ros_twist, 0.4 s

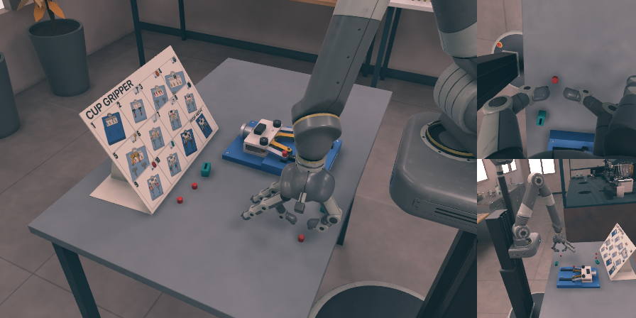R 322 167 55, 0 0 -100, 100 7 0, 23, tips 0 -24 158, 30 125 157, 0 22 160, -30 123 159. Base. Camera 183 821 750, 33 -72 -61, -91 -42 0

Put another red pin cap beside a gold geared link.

twist: {linear: {x: -0.004, y: 0.001, z: -0.046}, angular: {x: 0.00, y: 0.00, z: 0.00}}
gripper: {position: 0.023}
thumb: {thumb_x: 0.000, thumb_y: 0.000, thumb_z: 0.000}
index: {index_x: 0.000, index_y: 0.000, index_z: 0.000}
middle: {middle_x: 0.000, middle_y: 0.000, middle_z: 0.000}
ring: {ring_x: 0.000, ring_y: 0.000, ring_z: 0.000}
cmd_vel: {linear: {x: 0.000, y: 0.000}, angular: {z: 0.000}}
